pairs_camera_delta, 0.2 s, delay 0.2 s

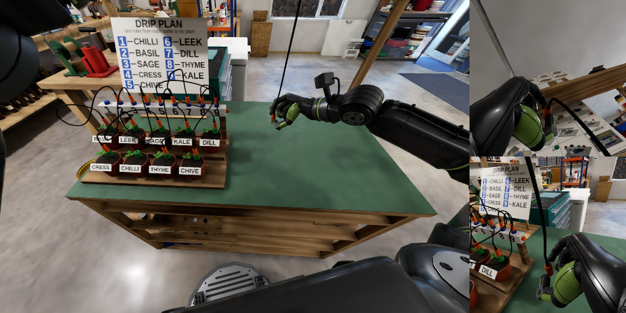R 113 -116 492, -68 42 60, -5 -84 54, 14, tips 17 27 106, 17 67 108, 6 43 74, -10 40 65, -21 39 59. L 92 -481 194, 55 -62 56, -1 67 74, 2, tips 19 -33 107, 19 -56 108, 7 -45 63, -10 -43 56, -21 -41 51. Base. Camera 494, 0 -67 -74

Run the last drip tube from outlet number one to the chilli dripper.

R: position x=+0 y=+1 z=+1 grip=-7 thumb thumb_x=+0 thumb_y=+5 thumb_z=+0 index index_x=+0 index_y=-5 index_z=+0 middle middle_x=+0 middle_y=+0 middle_z=+0 ring ring_x=+0 ring_y=+0 ring_z=+0 little little_x=+0 little_y=+0 little_z=+1 | L: position x=+0 y=+0 z=+0 grip=-2 thumb thumb_x=+0 thumb_y=-6 thumb_z=-2 index index_x=+2 index_y=+9 index_z=-6 middle middle_x=+0 middle_y=+0 middle_z=+1 ring ring_x=+0 ring_y=+0 ring_z=+0 little little_x=+0 little_y=+0 little_z=+0 | base forward=+0 left=+0 turn_left=+0.0
